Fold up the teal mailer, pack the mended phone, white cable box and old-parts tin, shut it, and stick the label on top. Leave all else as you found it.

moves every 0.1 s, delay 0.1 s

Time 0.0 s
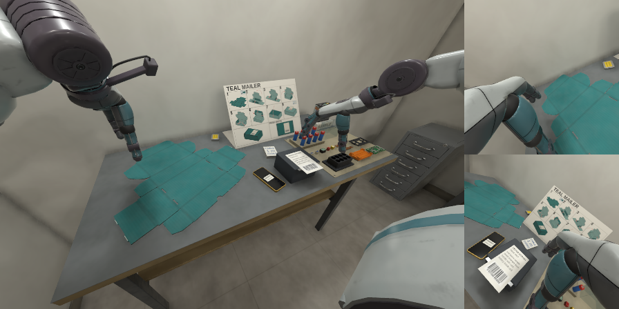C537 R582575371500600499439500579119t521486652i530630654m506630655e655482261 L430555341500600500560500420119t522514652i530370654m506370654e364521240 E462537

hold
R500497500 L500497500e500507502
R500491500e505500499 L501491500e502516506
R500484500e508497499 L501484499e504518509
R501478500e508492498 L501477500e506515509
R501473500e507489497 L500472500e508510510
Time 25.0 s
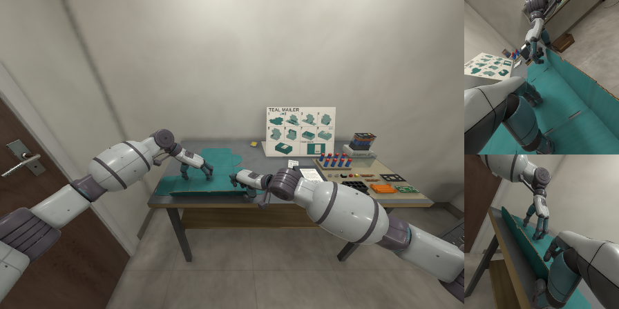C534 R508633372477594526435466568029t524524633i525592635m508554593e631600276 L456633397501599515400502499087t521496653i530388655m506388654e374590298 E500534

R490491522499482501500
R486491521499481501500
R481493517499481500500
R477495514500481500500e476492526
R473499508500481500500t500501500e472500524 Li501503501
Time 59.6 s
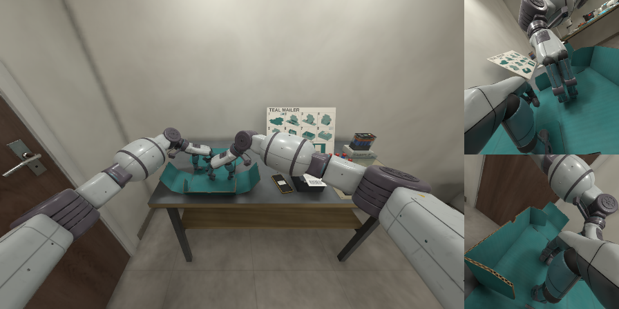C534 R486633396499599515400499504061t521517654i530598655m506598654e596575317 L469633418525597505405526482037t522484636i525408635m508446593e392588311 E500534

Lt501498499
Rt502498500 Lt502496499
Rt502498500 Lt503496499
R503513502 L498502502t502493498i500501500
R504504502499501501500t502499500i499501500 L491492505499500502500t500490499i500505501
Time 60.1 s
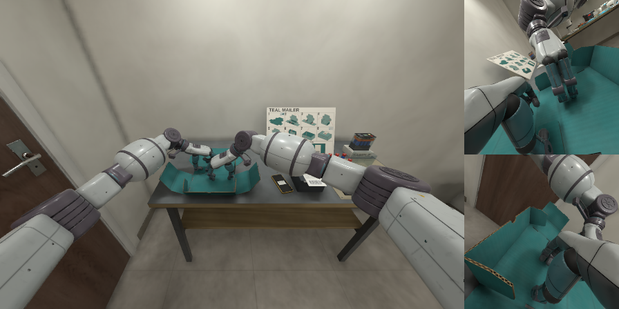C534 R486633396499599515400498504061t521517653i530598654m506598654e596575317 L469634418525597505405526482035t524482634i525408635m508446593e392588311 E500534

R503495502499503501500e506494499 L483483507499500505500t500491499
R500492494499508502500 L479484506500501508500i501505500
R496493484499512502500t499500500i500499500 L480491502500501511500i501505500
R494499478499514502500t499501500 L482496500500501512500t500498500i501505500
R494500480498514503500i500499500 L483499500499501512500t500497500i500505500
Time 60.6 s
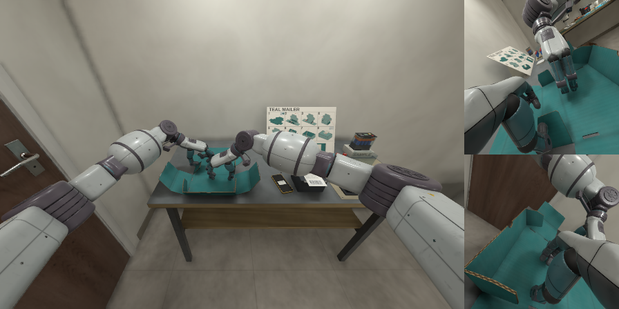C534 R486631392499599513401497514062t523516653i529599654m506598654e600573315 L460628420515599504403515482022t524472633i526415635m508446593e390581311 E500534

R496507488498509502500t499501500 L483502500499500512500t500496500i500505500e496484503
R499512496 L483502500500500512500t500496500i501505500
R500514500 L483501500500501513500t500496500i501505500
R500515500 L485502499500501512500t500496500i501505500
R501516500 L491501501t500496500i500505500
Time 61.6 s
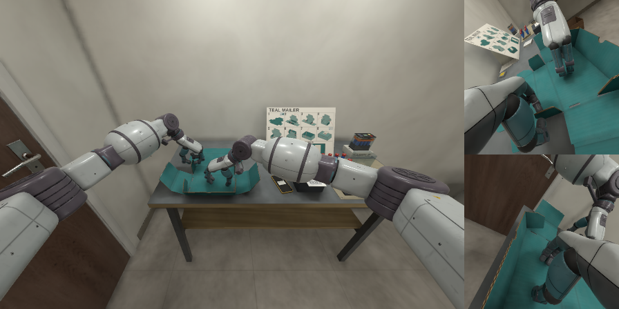C534 R484634387501599510404498528061t520517653i529599654m506598654e602574314 L447628420486599505402487484003t524461633i528430636m508446593e388572314 E500534

Rt502501501 Lt500495500
Lt500495500
Rt503501501 Lt500498499i500502499
L499503502500500500500t500496497i501506496m500500497
L499500498503501500500t501493495i502509494m500501496
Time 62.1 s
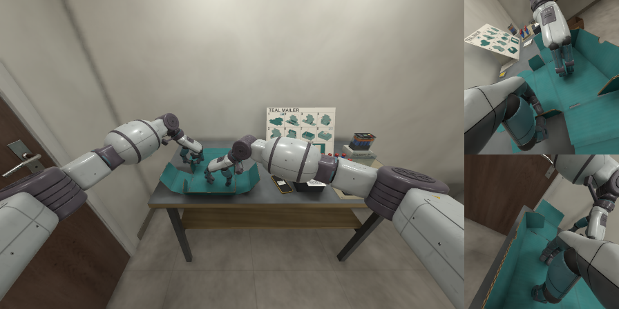C534 R484634388501599511404498528060t521518653i529599654m506598654e602573314 L448628420486599505402487484000t524457634i527433636m508446593e388572315 E500534

L500497493507502500500t501492496
L499494489510503500500t501491496i502510494m500500496
L499494486511503501500i502510495m500500496
L499494484513503501500m500500496
L499496482513504501500t501493497m500500496e468502474
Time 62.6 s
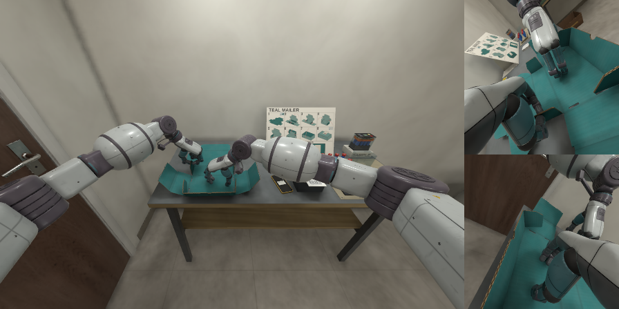C534 R484633387501599510404498528059t522519653i529599654m506598654e602573314 L448626416486597519402488486000t524455632i528435636m508446587e378574308 E500534

L499498479512504501500t501492497i502510494m500500496e469501473
Rt499499500 L500501478511504501500e473502474
L502504478508504500500m500500497e478503477
Rt497498500 L502507478505503500500
Rt496498500 L502512479503502500500t502490495m500499498
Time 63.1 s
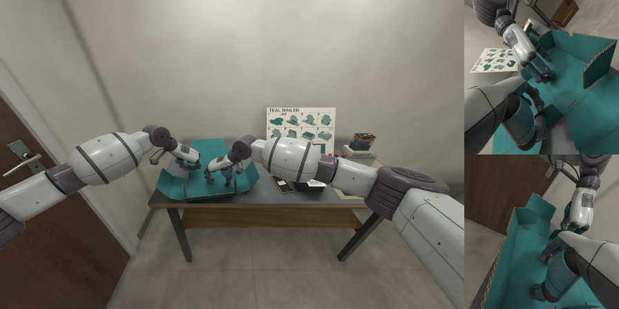C534 R484634387501600510404498528059t525519653i529599654m506598654e602574314 L447625406486591540401489490000t524456633i532436636m509446581e363576295 E500534

L502515481502501500500
Rt495498500 L501517485502501500500m500498498
Rt494498501 L501516488502501500500
Rt494497501 L501514492
Rt494497501 L501513494
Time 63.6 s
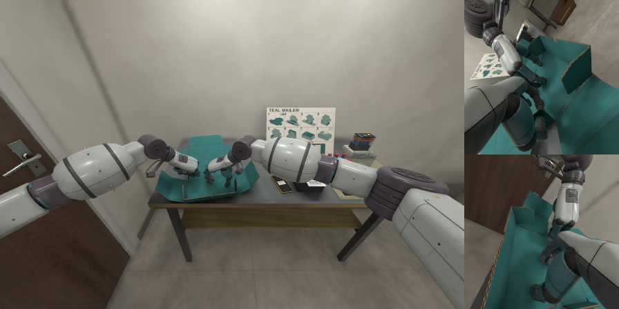C534 R484634387501600510404498528059t524519653i529599654m506598654e602574314 L447628398486588546401490490000t523457634i532437635m508444578e357578288 E500534

Rt493497500 Lt504488495
hold
Rt493496500
hold
Rt492496500 Lt504491496i498507496
L500506501t501497499i499502499
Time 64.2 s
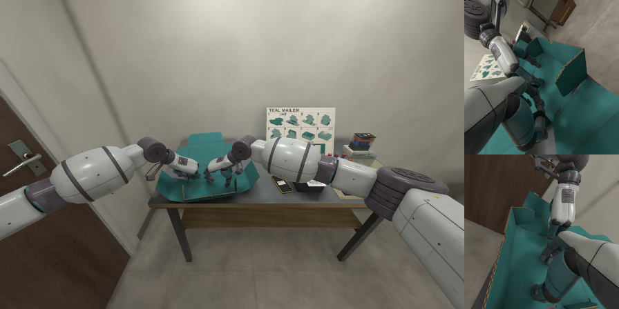C534 R484634387501600510404498528059t523519653i529599654m506598654e602574314 L447629397487588546401490490000t523457634i531437635m508444578e356578287 E500534

R503514503 L500503502t500501500i501500500
R502511502 L501502502i501499501
R502508501t492496500 L501501502t500502500i501498501
R502507502502500503500e506502497 L500501504499501500500t500503500i499493501m500501505
R503507502501501502500e505502497 L500500506497501500500t501506500i498488500m500501507
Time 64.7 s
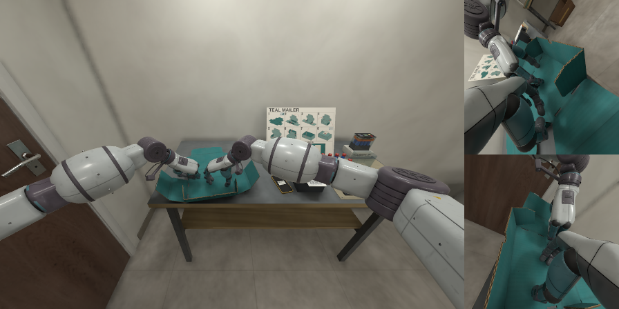C534 R483633386500599510404497528060t520518653i529599654m506598654e602574314 L447630396487588546401490491000t523459634i531436636m508444578e356578286 E500534

R503507503501502502500e504504497 L500499510493501500500t501510500i498487500m500500507
R503507504501504502500 L500498515489501500500t500512499i497488499m500500508
R503507503501505501500t498497500 L501499517485501500500t500515500i497489500m500500507
R504507503500505501500t499497501 L500498519483501501500t499512502i496489499m500501506
R504507504500505501500t500497501 L500498519483501502500t498509507i497490500e532489534
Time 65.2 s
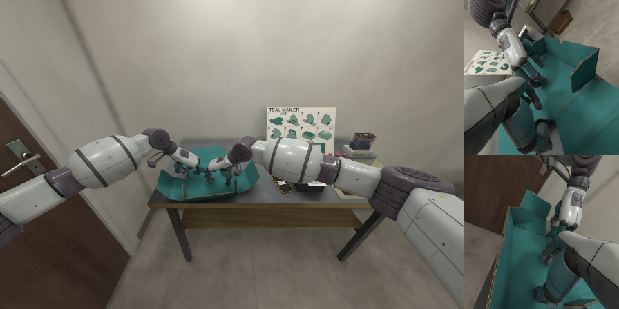C534 R484633387501599511407497536060t517518653i529599654m506598654e603573313 L447628401488595530401489495024t524475633i527417635m508445591e363577294 E500534

R503507504501506501500t501497501 L501497519483501502500t499503505i498493500e535487534
R503507503501506501500t501496500 L502497519482500502500t500499501
R503507502500505502500t502497500 L502497518482499502500t501497497
R503507502500503502500 L501498516483498503500t501497496
R502508501501502501500t503496500 L499498514484498504500t501497496
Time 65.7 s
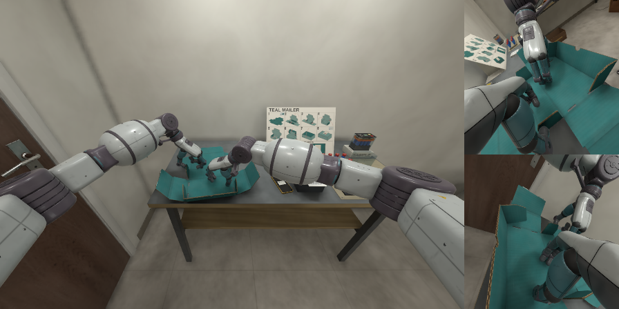C534 R485633388501599510411496545059t518519653i529599654m506598654e604573313 L448627409485599498401485500031t524478636i525408635m508446593e383571312 E500534

R501510500500501500500t503496500 L498499510486497504500
R501513500t503496500 L498499508488496503500t500499499
R501514500500500500500t504495500 L498500506490496502500
R501515500500500499500t505496501 L499500505493498502500
L500502503496499502500
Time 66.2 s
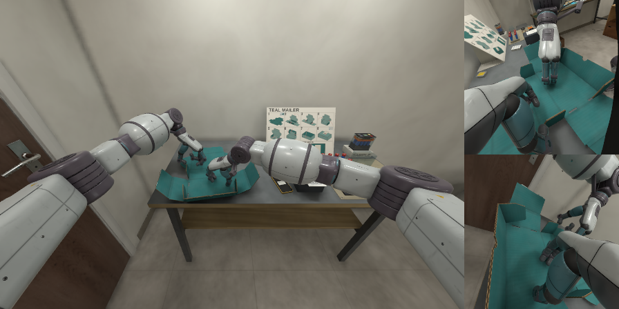C534 R485634389503599510412498547060t518518652i529598654m506598654e603573314 L447625413482595475402481498028t524475633i525408635m508446593e403566323 E500534

Rt506496501 L500502502
Rt507496501
Rt507496501i501500500
R502513500t508497501 L499502501
R502504500i501500501 L497502500499497500500
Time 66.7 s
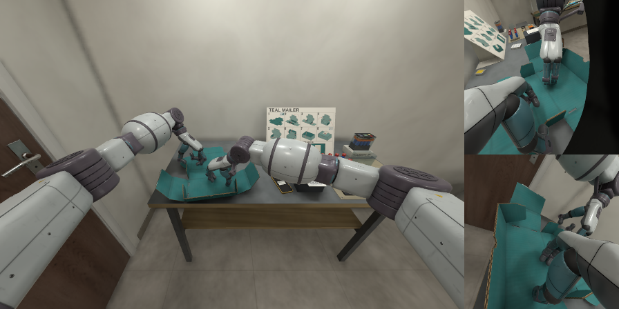C534 R485634389504599510411499546060t519518653i530598654m506598654e602572314 L447625413481594473402479498028t524475633i525408635m508446593e406565324 E500534

R502495499500499501500t508497501 L495502498499495500500
R499493496500494501500 L493501496498494500500
R496494494500487501500t500501500 L493499495498494500500
R495498493500484501500t496503500e498497502 L493499495498493500500
R496500493500484501500t495503499 L494501495498494500500
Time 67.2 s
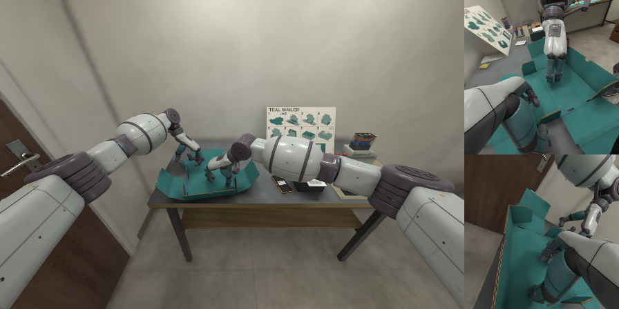C534 R484631386502599510406498535062t526515654i530598655m506598654e603572313 L444625410483593469403479490028t524475633i525408635m508446593e401566322 E500534

R496500494500484500500 L494504496498495500500
R496501494499485500500 L495505497499495500500e491501496
R497505496499490500500t499500500 L497507498e494501497
R499510498 L499507499
R500513499 L500506500
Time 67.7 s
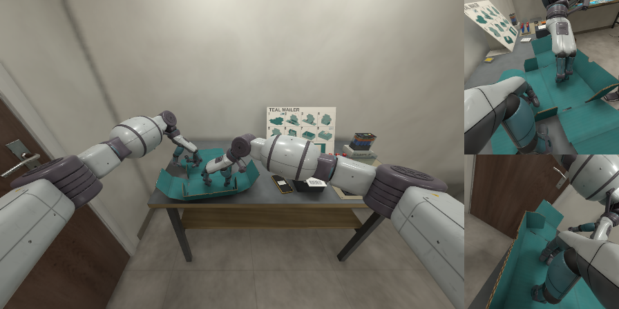C534 R482633384499599510401498512060t522518653i530598655m506598654e601572314 L441627409485593466404478482028t524475633i525408635m508446593e397567319 E500534

R500513500
Ri499500499
R501514501 L500502501
hold
Rt501501501
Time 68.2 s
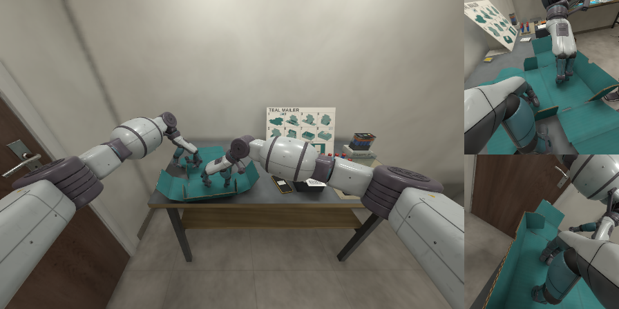C534 R482634384500599510401499512060t520517653i530598654m506598654e600574315 L441628409485593466404478482028t524475633i525408635m508446593e397568320 E500534

Li500502500
Rt502502501 L500501501500500498500t500496500i501505500
Ri500500501 L500501501500500497500
L500501501500500497500t500495500i501505500
L500501501501500497500i500505500
Lt500497500i500505500
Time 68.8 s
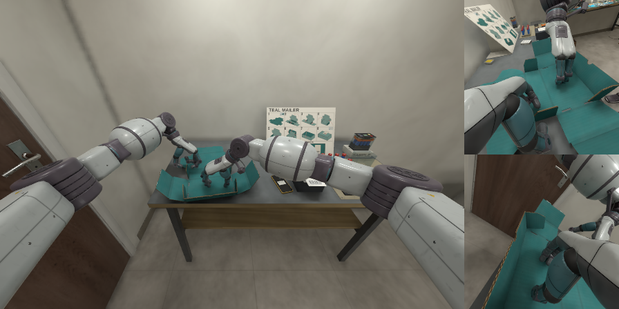C534 R482633384500599510401499512060t521517653i530598655m506598654e600573315 L442628409488593466403482483022t524472633i526413635m508446593e396569319 E500534

Rt502502500 Li500505500
Lt500497500i501505500
Lt500497500i501505500
Ri501501500 Lt500496500i501505500
Lt499496500i500505500
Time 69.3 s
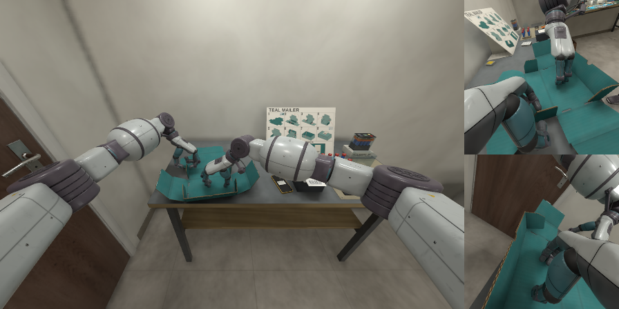C534 R481633384500599510401499512060t521518653i530598655m506598654e600573315 L442628408490594467403483482013t524467634i526421635m508446593e395569319 E500534

Rt503502500 Li500505500
Lt500497500i500505500
Lt500497500i500505500
Lt500496500i500505500
Lt500495500i500505500
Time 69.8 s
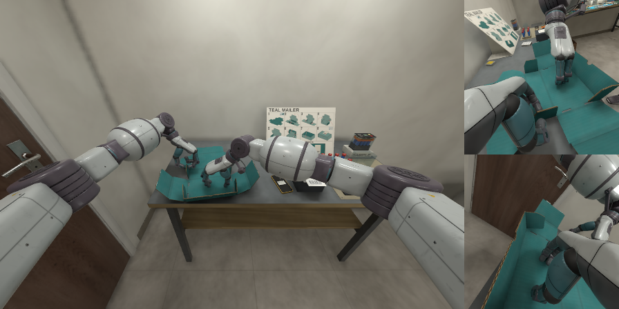C534 R482633384500599510401499512060t521518653i530598655m506598654e600573315 L442628408490594467403483482004t524462634i527429635m509446593e395569319 E500534

Ri499500500 Lt500495500i500505500
Rt502503501 Lt500495500i500503500
Lt500495500i500501500
L500500500504500501500t501496497i501504497m500500499
L500499497509500501500t502492495i502509494m500500496
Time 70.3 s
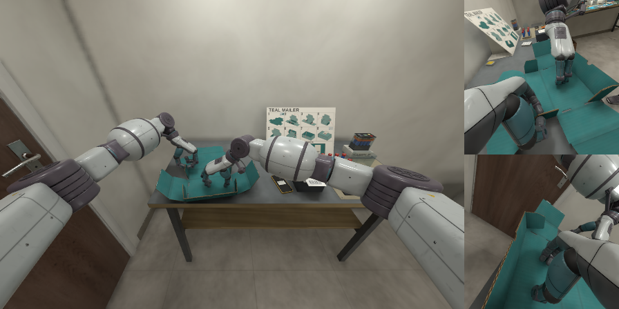C534 R482633384500599510401499512060t521518653i530598654m506598654e599573315 L442627409490594467403483482000t524456634i527433636m509446593e395569319 E500534

L500497493513501502500t502489494i503513492
L500496492515501502500m500500496
L500497491517501503500i503513493m500500496
Ri500499500 L499497490518500503500m500500496e461500472
Rt503502500 L500498488519501503500m500500496e463499471
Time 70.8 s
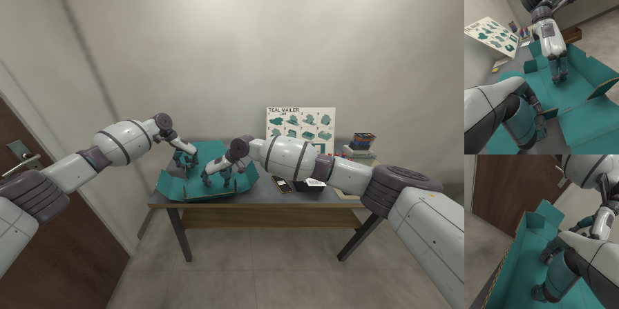C534 R481633384500599510401499511060t521518654i530598654m506598654e599573315 L443625406486599490403484480000t524455633i528433636m509445587e378571309 E500534

L500499488519501502500m500500496e466501471
Ri500499501 L500501487518501502500
L500503487518501503500i503513492m500500496
L500505487518501504500
L500507487518501504500
